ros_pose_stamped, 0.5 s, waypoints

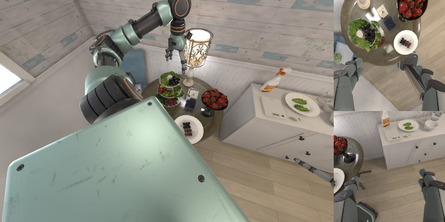R 634 -248 405, 59 32 -74, 48 -87 0, 126, tips 0 -75 146, 12 74 147, -12 74 147. L 411 473 554, 2 -1 -100, 0 -100 1, 116, tips 0 67 146, 12 -66 147, -12 -66 147. Camera 90 59 917, 29 45 -85, 84 -54 0
right_pose: {position: {x: 0.6336, y: -0.2481, z: 0.4050}, orientation: {x: -0.903, y: -0.234, z: -0.350, w: 0.089}}
right_gripper: {position: 0.1261}
right_thumb: {thumb_x: 0.0000, thumb_y: -0.0749, thumb_z: 0.1456}
right_index: {index_x: 0.0115, index_y: 0.0736, index_z: 0.1468}
right_middle: {middle_x: -0.0115, middle_y: 0.0736, middle_z: 0.1468}
left_pose: {position: {x: 0.4105, y: 0.4725, z: 0.5542}, orientation: {x: 1.000, y: -0.002, z: 0.010, w: 0.005}}
left_gripper: {position: 0.1160}
left_thumb: {thumb_x: 0.0000, thumb_y: 0.0672, thumb_z: 0.1459}
left_index: {index_x: 0.0115, index_y: -0.0658, index_z: 0.1470}
left_middle: {middle_x: -0.0115, middle_y: -0.0658, middle_z: 0.1470}

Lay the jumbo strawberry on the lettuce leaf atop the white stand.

right_pose: {position: {x: 0.6344, y: -0.2486, z: 0.4048}, orientation: {x: -0.902, y: -0.233, z: -0.351, w: 0.089}}
left_pose: {position: {x: 0.4940, y: 0.4438, z: 0.4755}, orientation: {x: 0.995, y: -0.012, z: 0.096, w: 0.034}}
left_gripper: {position: 0.0837}
left_thumb: {thumb_x: 0.0000, thumb_y: 0.0535, thumb_z: 0.1460}
left_index: {index_x: 0.0115, index_y: -0.0451, index_z: 0.1470}
left_middle: {middle_x: -0.0115, middle_y: -0.0451, middle_z: 0.1470}
